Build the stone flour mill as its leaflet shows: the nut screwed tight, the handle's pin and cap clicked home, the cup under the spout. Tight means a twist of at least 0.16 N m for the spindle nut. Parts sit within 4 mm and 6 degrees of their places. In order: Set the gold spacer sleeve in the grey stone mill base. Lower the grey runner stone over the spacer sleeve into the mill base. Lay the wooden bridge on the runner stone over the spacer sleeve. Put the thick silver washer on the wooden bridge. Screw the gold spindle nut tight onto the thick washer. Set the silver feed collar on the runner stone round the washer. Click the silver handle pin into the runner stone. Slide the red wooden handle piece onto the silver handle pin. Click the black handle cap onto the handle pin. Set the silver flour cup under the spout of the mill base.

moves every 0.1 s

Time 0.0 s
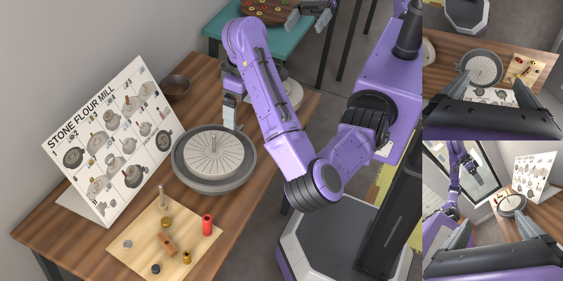C546 R568684539447528420428535560094e669687622 L518688451500600500451500413094e551675386

hold
B499500505
B498500519
B496500538
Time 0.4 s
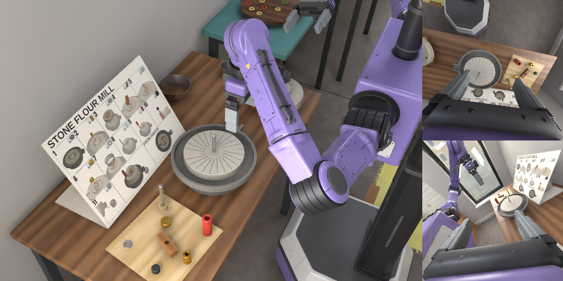C546 R566684536450528418426535557094e667687622 L520688447500600500454499411094e554675385

R500500498 L501500498 B494500554
L501500497 B493500563
B492500565
B493500560
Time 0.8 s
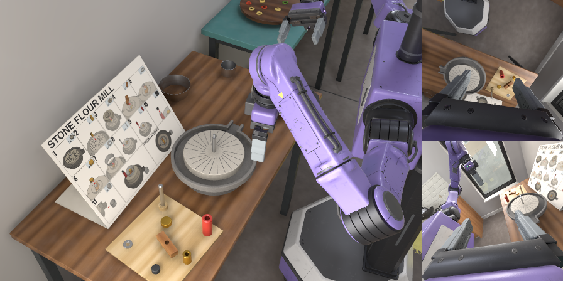C546 R562684521466528410417535543094e645687624 L533688424500600500470500404094e576675370

B494500549
B496500534
L499500501 B498500516
L499500502
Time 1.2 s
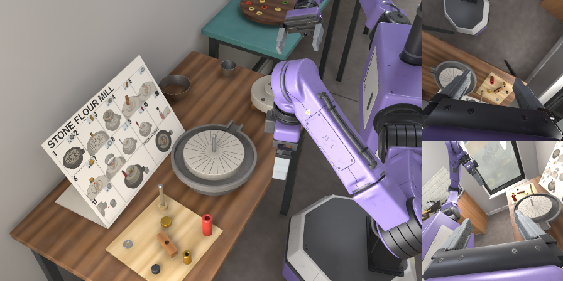C546 R561684513474528408413535535094e632687623 L540688415499600500479500402094e591675363

R500500502
hold
hold
hold
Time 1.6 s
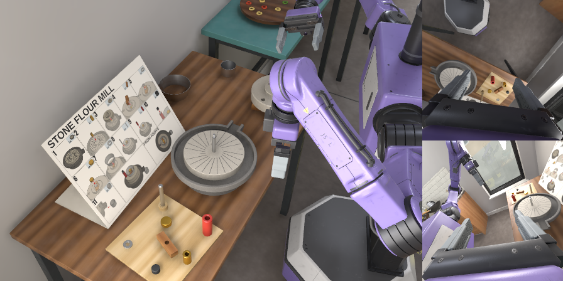C546 R561684514473528408413535536094e633687623 L540688416500600500479500402094e590675363

hold
hold
hold
L502501502501500498500
L506503506504501496500
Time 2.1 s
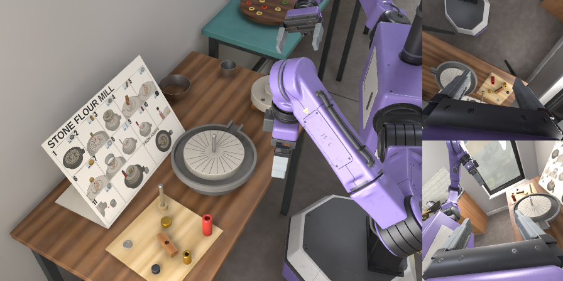C546 R561684514473528408413535536094e633687623 L540688416501600500478501402094e590675363

L510505512507502492500
L515506518510504488500
L519505523513504484500
L524504529517505480500
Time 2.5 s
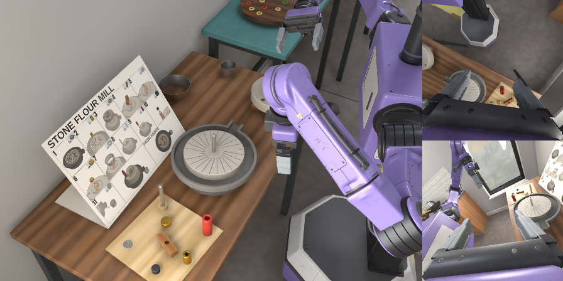C546 R561684514473528408413535536094e633687623 L546690423517598513476517405094e589676364

L528500534521505477500
L530494537525504474500
L529485540529503471500
L526475542533501468500
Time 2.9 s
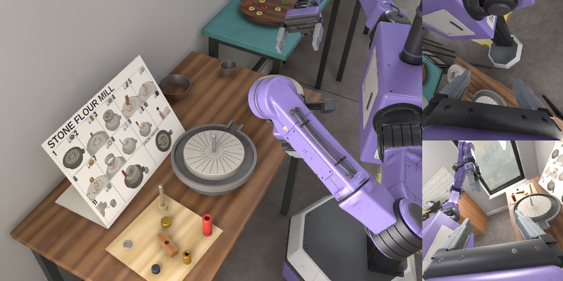C546 R561684514473528408413535536094e633687623 L556687437548578540483553417094e588677364

L519464542536498466500
L509454540538494464500
L495446536540490462500
L477440530541485461500
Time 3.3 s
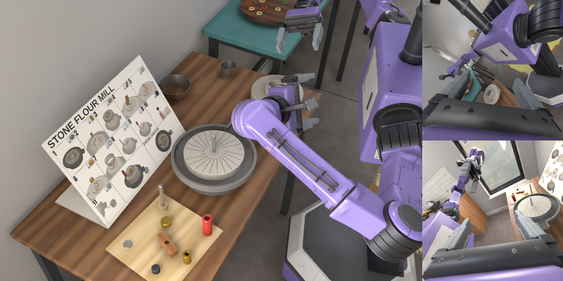C546 R561684514473528408413535536094e633687623 L559670451568524569520585451094e586680364

L455440522541479459500
L432446512539473458500
L411459501535468456500
L392478489530463453500
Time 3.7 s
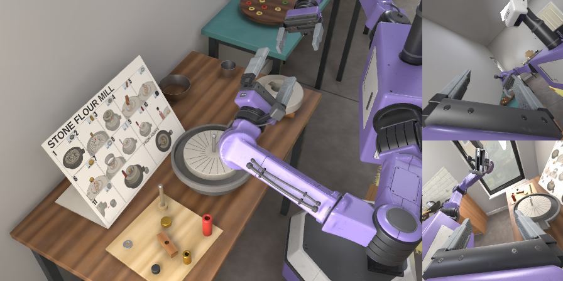C546 R561684514473528408413535536094e633687623 L534652455536457583570571506094e585682364

L379504478525460451500
L373534467518458448500
L377561458512460446500
L390579451509463443500
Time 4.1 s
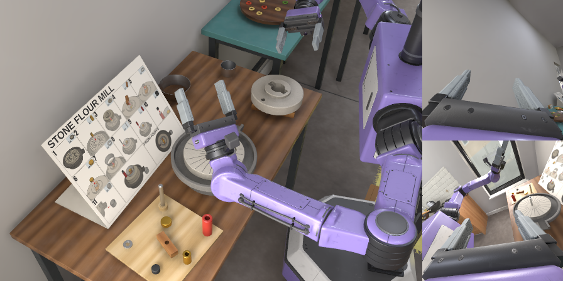C546 R561684514473528408413535536094e633687623 L490664444461441570582512556094e584686364

L410589449506467444500
L432589452498472451500e507512495
L451580457486477462500e506510496
L464569459475482471500e505508497
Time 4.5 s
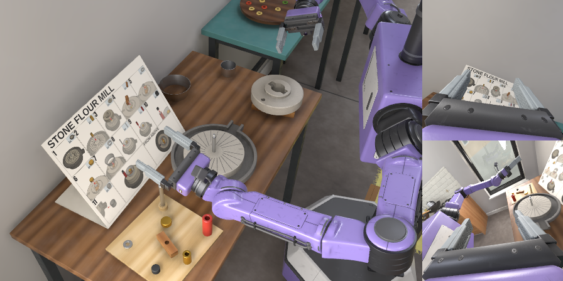C546 R561684514473528408413535536094e633687623 L465694427416480550554477581094e585690363

L476560459470488476500e505505498
L486556460469493478500e505504498
L495552462471498478500e504503497
L503548465473502479500e503503498
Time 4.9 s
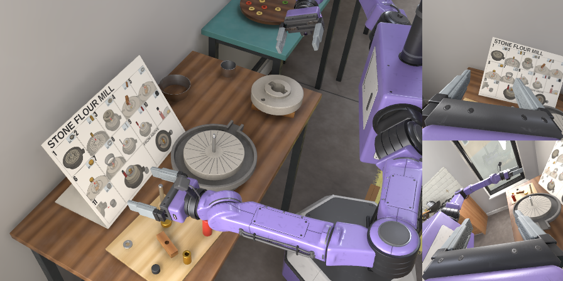C546 R561684514473528408413535536094e633687623 L460714413412522542543497590094e587691362

L510543470476507480500e503502498
L516538473479510481500e503502499
L520533477483512482500
L524527481486513483500
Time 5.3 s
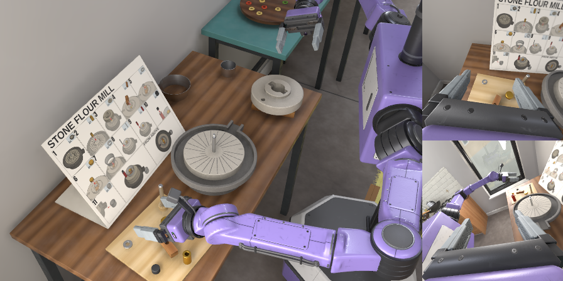C546 R561684514473528408413535536094e633687623 L466728403426552543554508583094e588692362

L525521485489514485500
L526516488492514487500
L525512491494514489500
L524509492496514491500
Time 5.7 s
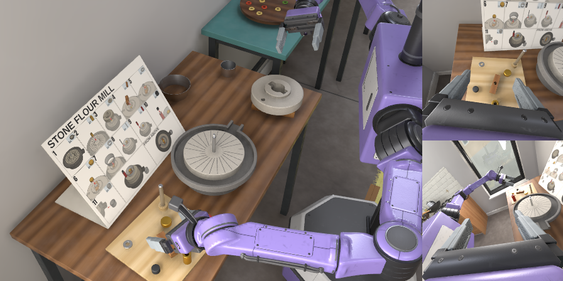C546 R561684514473528408413535536094e633687623 L475734399443567548569507572094e590693361

L522506494497513492500
L520503495499511493500
L517501497500509494500
L513501498500508496500
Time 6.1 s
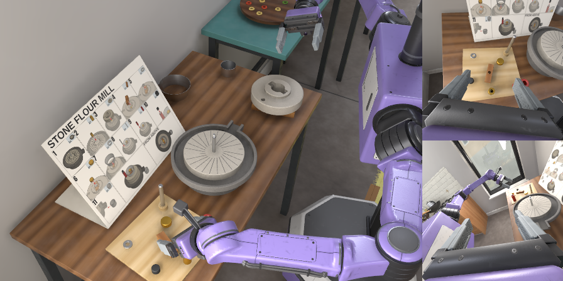C546 R561684514473528408413535536094e633687623 L482735397456572554579502562094e590693361

L509500499500506497500
L506500499
hold
L501500500500501500500
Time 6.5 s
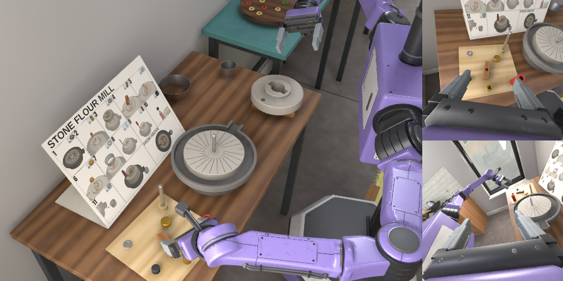C546 R561684514473528408413535536094e633687623 L484735397460572556581500558094e590693361

hold
L500500500
hold
R500500500500500500460 L500500500500500500460
R491506506500502500460 L501511500500499500460
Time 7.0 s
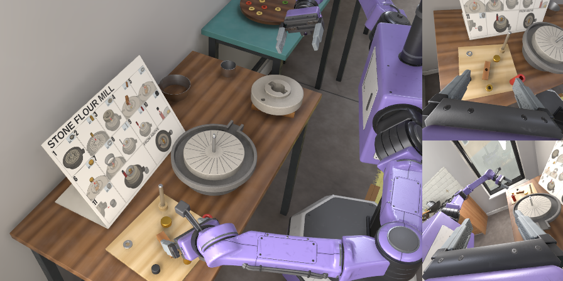C546 R561684514473528408413535536086e633687623 L484735397460572556582500558082e590693361

R477514515501504499460 L501526500500499500460
R463522525502510497466 L501538500500499500482
R454528531504515496500 L500539500500500500500
R450530534505519495500 L500530500
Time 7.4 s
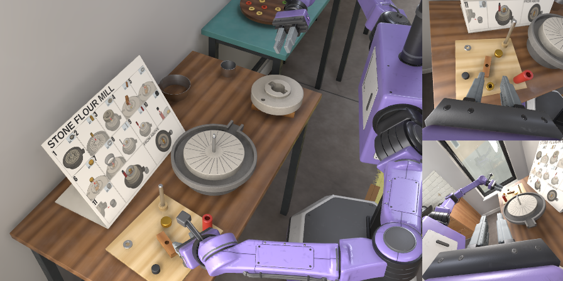C546 R549691521465531412419537545022e632688623 L485746397460572556581500558036e590694361

R449531536505521495500
R449532536505522495500
R449532536505522495500
R449533536505521495500 L500500500
